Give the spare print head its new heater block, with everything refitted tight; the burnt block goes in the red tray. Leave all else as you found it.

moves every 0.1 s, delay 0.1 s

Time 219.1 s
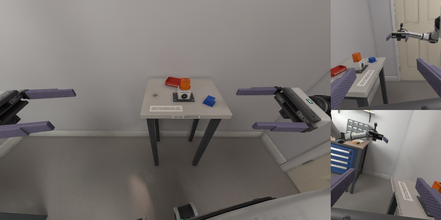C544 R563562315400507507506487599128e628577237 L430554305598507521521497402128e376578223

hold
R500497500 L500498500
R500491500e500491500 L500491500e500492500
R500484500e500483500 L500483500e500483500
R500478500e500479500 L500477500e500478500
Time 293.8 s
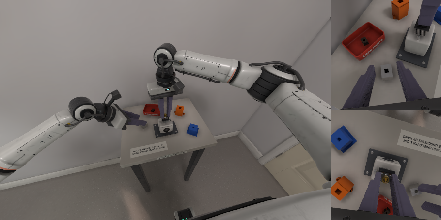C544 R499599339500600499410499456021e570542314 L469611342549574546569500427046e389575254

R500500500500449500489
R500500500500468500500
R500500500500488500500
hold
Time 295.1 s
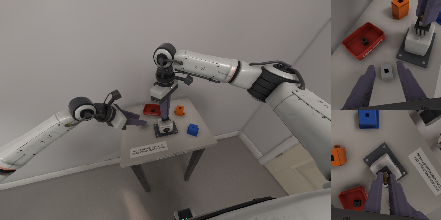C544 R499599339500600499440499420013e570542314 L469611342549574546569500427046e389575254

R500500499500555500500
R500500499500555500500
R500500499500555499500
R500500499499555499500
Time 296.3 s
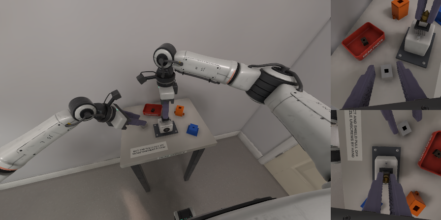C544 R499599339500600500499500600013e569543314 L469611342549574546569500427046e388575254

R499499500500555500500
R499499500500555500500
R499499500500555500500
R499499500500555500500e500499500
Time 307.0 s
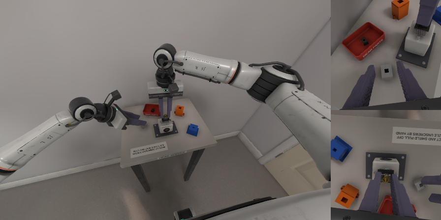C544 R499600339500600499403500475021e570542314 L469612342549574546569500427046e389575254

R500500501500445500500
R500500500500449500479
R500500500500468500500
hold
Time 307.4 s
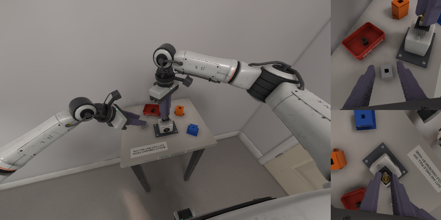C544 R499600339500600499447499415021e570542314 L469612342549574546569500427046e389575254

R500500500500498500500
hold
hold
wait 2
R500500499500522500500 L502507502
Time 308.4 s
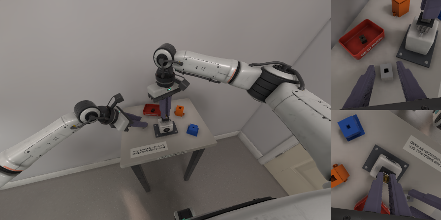C544 R499600339500600500414500449012e570542314 L470617343549574546569499427046e390577255

R500500499500553500500 L502511502
R500500499500553500500 L501506501
R500500499499553500500 L500502500500500500470
R499499499499553500500
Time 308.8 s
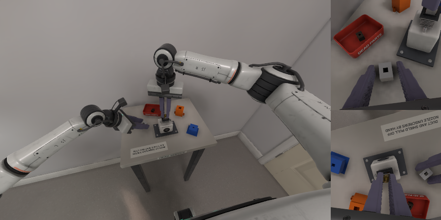C544 R499600339499600500403500525012e570542314 L471622344549574546569500427046e392579255

R499499499499553499500
R499499499500553499500
R499499499500553500500
R500499500500553500500
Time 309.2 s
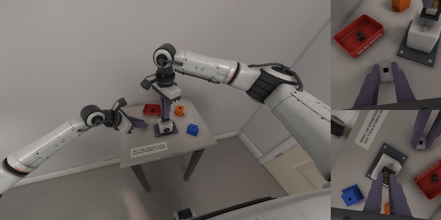C544 R499600339500600500450500587013e569543314 L471622344549574546569500427025e392579255

R501499500499554500500
R500500500500554500500
R500500500500554499500
R500500499499553499500
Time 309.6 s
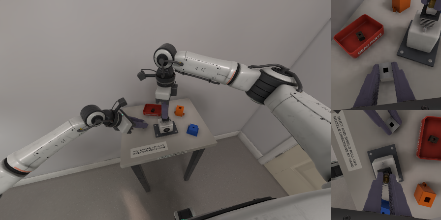C544 R499600339499600500527500596013e570544314 L471622344549574546569500427025e392579255

R500500499499553500500
R500500499500553500500
R500500500500554500500e501499500
R499500500500554500500
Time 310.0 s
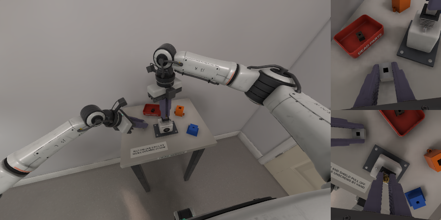C544 R499600339500600500587500549013e569544314 L471622344549574546569500427025e392579255

R500500500500554500500
R500500500500553500500
R500500500500550500513
R500500500500531500500
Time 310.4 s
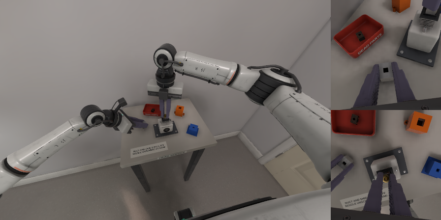C544 R499600339500600500596500472013e569544314 L471622344549574546569500427025e392579255

R500500501500512500500
hold
hold
R500500500
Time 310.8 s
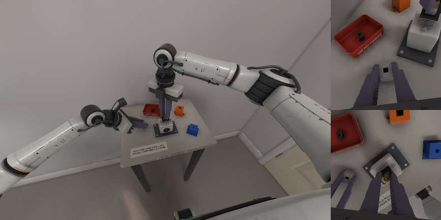C544 R499600339499600500584500446026e569545314 L471622344549574546569500427025e392579255

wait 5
L500500501
hold
hold
hold
R500488500500499500500
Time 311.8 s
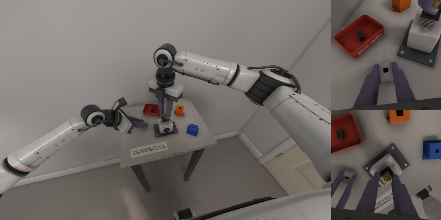C544 R499600339500600500584500446026e569545314 L471622345549574546569500427025e392579255

R501478501501497500500
R504480505504492501500
R507490509506486502500
R508496511507483503500
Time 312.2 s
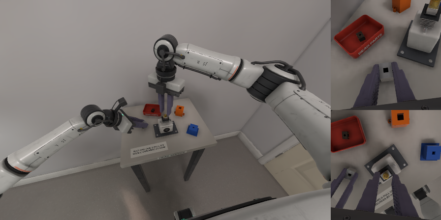C544 R500593340499600502587502451026e570541314 L471622345549574546569500427025e392579255

R508499511507483503500
R507500511507483503500
R507500511507483503500 L500498500
R508500511507482503500 L500489500
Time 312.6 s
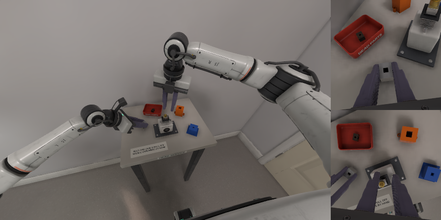C544 R503592344493599512596510476026e578542313 L471622345549574546569500427025e392579255

R508500511508482503500 L501478500
R507499511508483502500 L504467500500502500500
R506499510507483502500 L508458499500504500500
R507500510507483503500 L516454497500508500500
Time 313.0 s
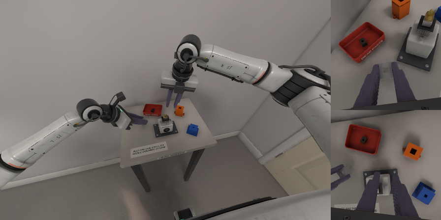C544 R506592349484597520599515503026e586543310 L472613345550574546568500427025e391576257

R508500511507483503500 L523455496500512500500
R507499511508483503500 L529458495500514500500
R506501510508482503500 L531462495500515500500
R507503509507482503500 L533470494500517500500
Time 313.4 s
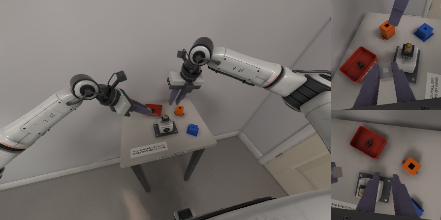C544 R509591354474593525594517531026e594545307 L481593343556574537555500417025e395568266

R507505509507483503500 L534481494500517500500
R507508510507483503500 L533495494500516500500
R507510509508483503536 L530506494500515500500
R507512509508483503500 L520516496500510499500
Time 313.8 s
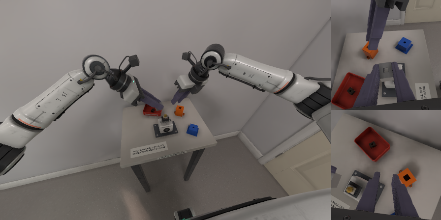C544 R512594358463589527581516556026e601548303 L496585340563574522533500406025e405562275

R506515509507482503500 L509522498501504499500
R506516509507482503500 L502522500501501500500
R507516508508483503500 L500517500
R507516508508483503500 L500509500
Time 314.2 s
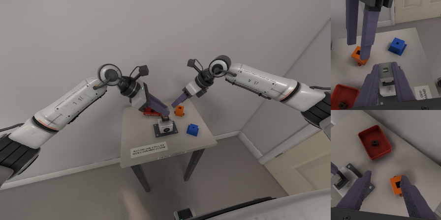C544 R515600362452584525563512577062e606552298 L501593339566574516524500403025e409566276

R507516509508483502500
R507516508508483502500
R506515507507484503500
R505511505505488502500 L500500500
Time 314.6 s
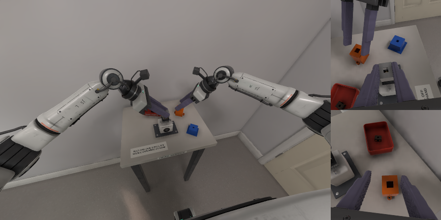C544 R518607366443579522541504591062e608557296 L501595339565574516524500403025e409567275

R503507504503492501500
R501503502502496500500
hold
hold
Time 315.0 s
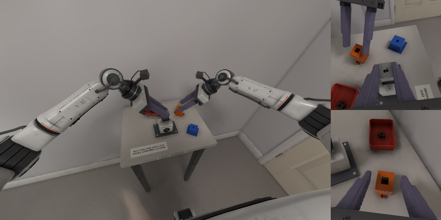C544 R520610367439577518528500596062e607559296 L501595339565574516524500403025e409567275

R501500500500500500500
hold
hold
L500501500
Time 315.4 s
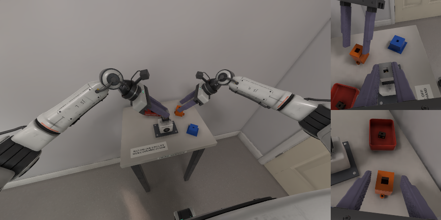C544 R520610367439577518528500596062e607559296 L501595339565574516524500403025e409567275

L500503500499500500500
L499505500
L500505500
L500505500
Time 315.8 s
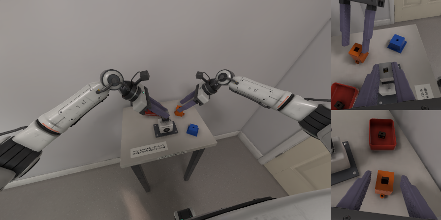C544 R520610367439577518528500596062e607559296 L501597339565574515524499403025e409568275

L500505500
L500506500
L500506500
L500505500
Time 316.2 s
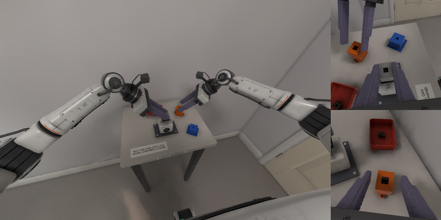C544 R520610367439577518528500596062e607559296 L501599339565574515524499403025e409569275

L500505500
L500507500
R500501500 L500510500
L500512500
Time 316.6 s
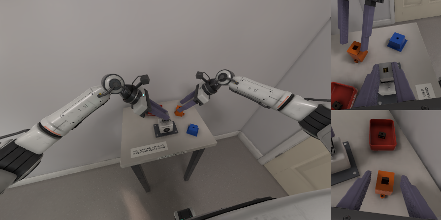C544 R520610368439577518528500596062e607559296 L501599339566573516524500403025e409569274

L500515500
R500501501 L500517500
L500519500
L500522500
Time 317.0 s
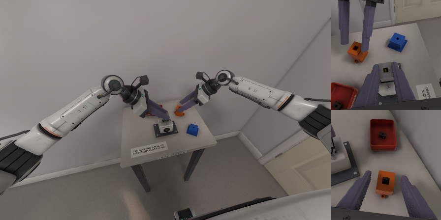C544 R520610368439577518528500596062e607559296 L501600340567573516524500403025e409570274

L500523500
L500525500
L500528500
L500530500
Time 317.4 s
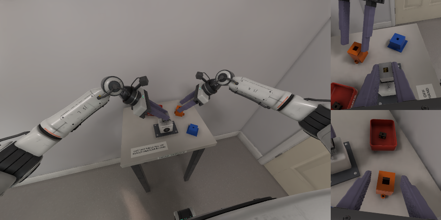C544 R520610368439577518528499596062e607559296 L501600340568572517524501403025e408571274

L500502502499500500500
L500501502499500501500
R500501501
hold
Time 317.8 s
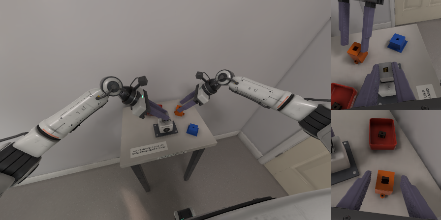C544 R520610367439577518528500596062e607559296 L501600339568571517523500403025e408571273

hold
hold
R498509501 L500500502
R496516502
R495519502500501500500
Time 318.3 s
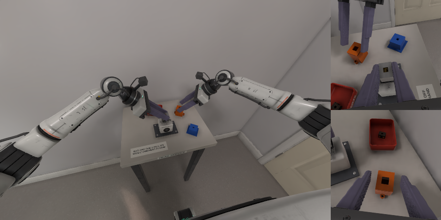C544 R520612368439577518528500596062e607560296 L501600339568571517523500403025e408571273

R496517502
R496515501
R497512501500500500466 L500500502500500501519
R498507501
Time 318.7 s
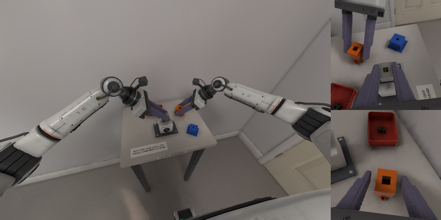C544 R518619368439577518529500596062e605563296 L501600339568571517523500403025e408571273

hold
hold
hold
hold
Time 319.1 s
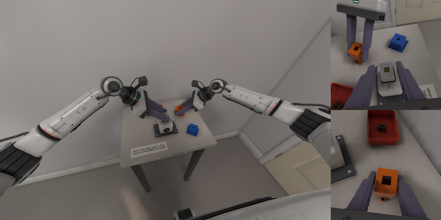C544 R517621368439577519529500596036e604564296 L501600340568571517524501403044e408571273

hold
hold
hold
R500489500 L497490499
R500478499 L492479498500499500536
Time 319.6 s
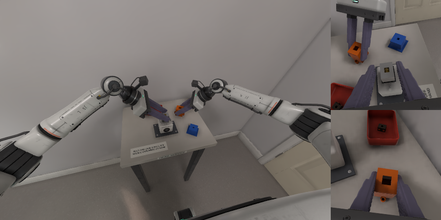C544 R517620368439577518529500596037e604563296 L501600339568572517523500403044e408571273

R498465497500498500500 L482472497500497500500
R495458493500496500500 L472472494499494500500
R490455486500493500500 L460478493499489501500
R484457479500489500500 L452487491499486502500
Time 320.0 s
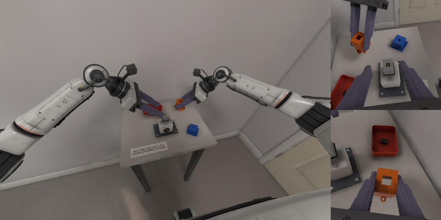C544 R516605366438577516525500597037e606559297 L492588338566572521530500405070e402566272

R481459475499487500500 L448491490499485501500
R480462472499486500500 L448492490499485501500
R478468469500484500500 L450492491499486501500
R476476467500483500500 L455492492499487502500
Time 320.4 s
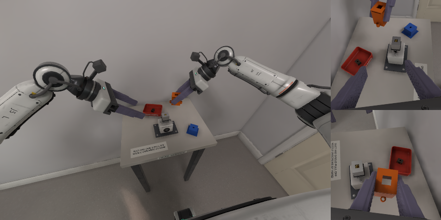C544 R508587354436577504506500600037e603553300 L469584333558574535552500414080e386564259

R476488466500483500500 L465495493499490501500
R478499468500484500500 L477497495499493501500
R483512476499488501500 L489499498
R489522485499492500500
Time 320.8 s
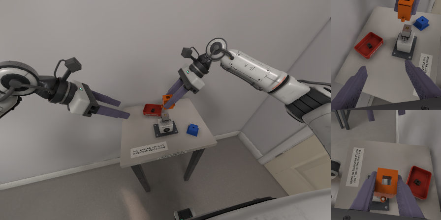C544 R498583341437577489481499598037e598552304 L456582331552575542563500422080e378561249

R495525493 L500500501
R499524498500499500500
R500520500e503505497
R501517501
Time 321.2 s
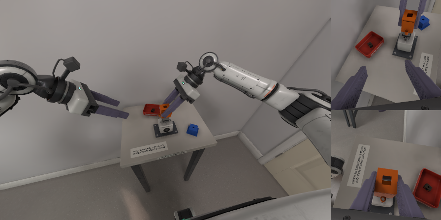C544 R496594338438577485476500597037e596556304 L455581331551575542563500422080e378561249

R501509501
R500503500
hold
hold
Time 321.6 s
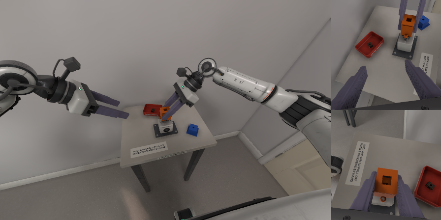C544 R496597338438577485476500597037e597557303 L456582331551575542563500422080e378561249

R500501500
R500504500
R500506500
R500506500
R500506500
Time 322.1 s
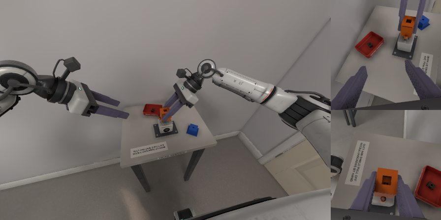C544 R496599338438577485476500597037e597558303 L456582331551575542563500422080e378561249

R500506500
R500505500
R500505500
R500506500
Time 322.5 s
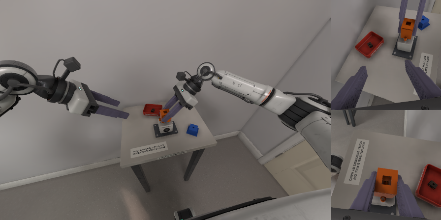C544 R496601338438577485476500597037e597559303 L456582331552575542563500422080e378561249

R500506500
R500506500
R500506500
R500506500
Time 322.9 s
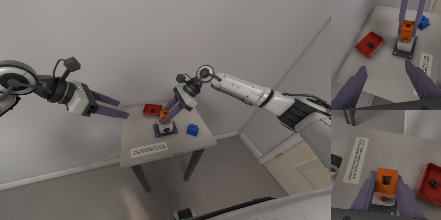C544 R496604338438577485476500597037e597560303 L456582331551575542563500422080e378561249

R500505500
R500507500500500500500
R500510500
R500512499
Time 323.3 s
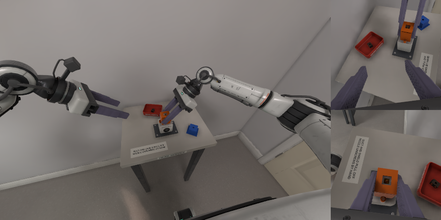C544 R496605338438577485476500597037e597561303 L456582331551575542563500422080e378561249

R500515499
R500517499
R500519499
R500522499
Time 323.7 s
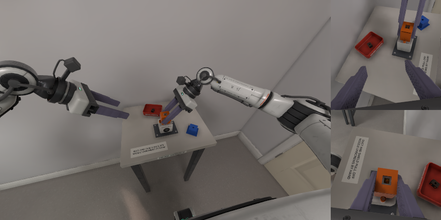C544 R496605338437576485476499597037e597561303 L456582331551575542563500422080e378561249

R500524499
R500526499
R500502502500500500500
R500502501499500499500
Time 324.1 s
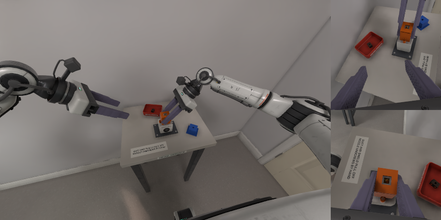C543 R495605339437576485476499597037e597561303 L456581331551575542563501422080e378561250

hold
hold
hold
hold
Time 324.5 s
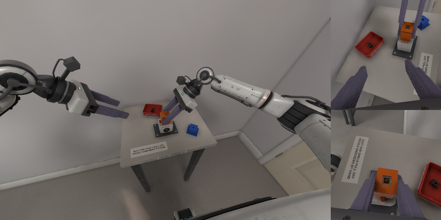C544 R496605338437576485476499597037e597561302 L456581331551575542563500422080e378561249

R500501499
R500501499500500499525
L500501500
hold
hold
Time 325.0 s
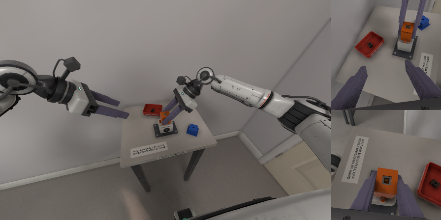C544 R496605338437576485476499597037e597561302 L456582331552575542563500422080e378561249

hold
hold
hold
hold
R502491501
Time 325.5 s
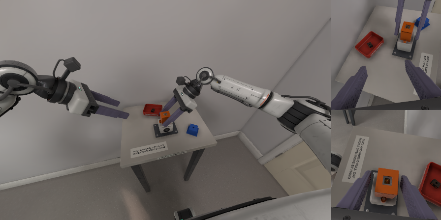C544 R496605338438577485476499597062e597561302 L456582331552575542563500422080e378561249

R506481502
R510470503
R514466504499502500518
R525471508499506500500
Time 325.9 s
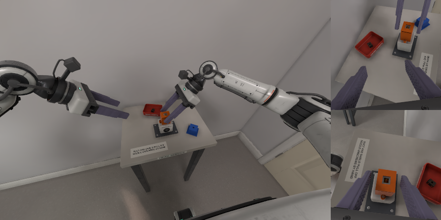C544 R498598338438577485476499597062e598558302 L456582331552575542563500422080e378561249

R537480511500510501500
R544486513500512501500
R546490513500513501500
R546491514500513501500
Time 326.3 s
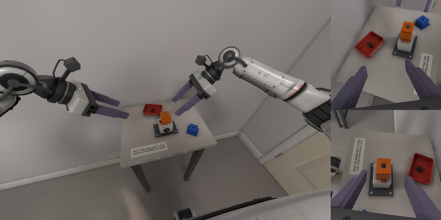C544 R513588343436576493490500599080e608553296 L456582331552575542563500422080e378561249

R546492514499514501500
R544493513499513501500
R540492512500512501500
R530494509500509500500
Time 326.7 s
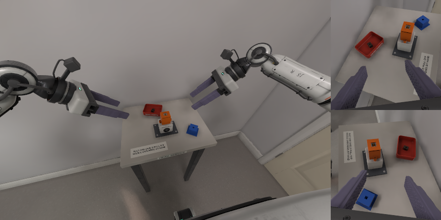C544 R533584349434575506510500600080e620550285 L456582331552575542563500422080e378561249

R519497506500506500500
R509499503
hold
hold
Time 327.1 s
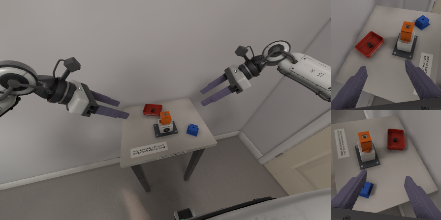C544 R542582352435575513520500598080e624548280 L456582331552575542563500422080e378561249

R500500500
hold
hold
hold
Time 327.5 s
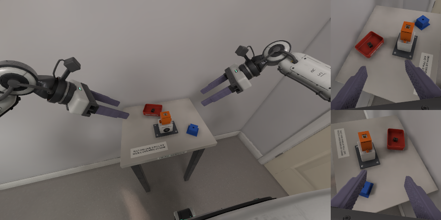C544 R542582352435575513520500598080e624548280 L456582331551575542563500422080e378561249

hold
hold
hold
hold
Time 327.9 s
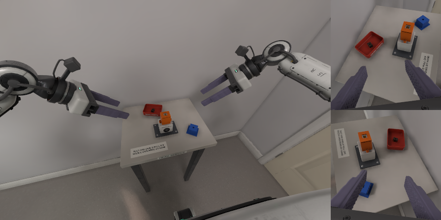C544 R542582352435575513520500598080e624548280 L456582331551575542563500422080e378561249

done
